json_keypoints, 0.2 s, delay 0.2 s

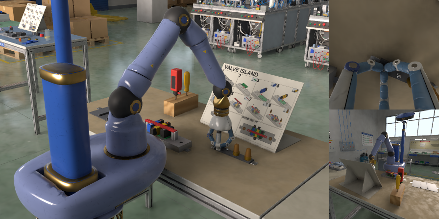R 457 -106 7, 0 -1 -100, -3 -100 1, 5, tips 0 -11 132, 9 5 132, -9 5 132. Base. Camera -710 -935 716, 67 65 -36, 70 -71 0
{"arm": {"points": [456.4, -104.7, 126.7, 457.2, -93.2, 6.6, 456.5, -118.2, 6.8], "thumb": [0.0, -10.7, 131.6], "index": [8.7, 4.8, 131.7], "middle": [-9.5, 5.4, 131.8]}, "base": [0.0, 0.0, 0.000]}

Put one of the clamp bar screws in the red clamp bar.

{"arm": {"points": [456.6, -104.8, 143.8, 457.3, -95.8, 23.7, 456.8, -115.8, 23.9], "thumb": [0.0, -8.3, 130.3], "index": [5.4, 3.3, 129.1], "middle": [-5.9, 3.0, 129.0]}, "base": [-0.1, 0.0, 0.000]}
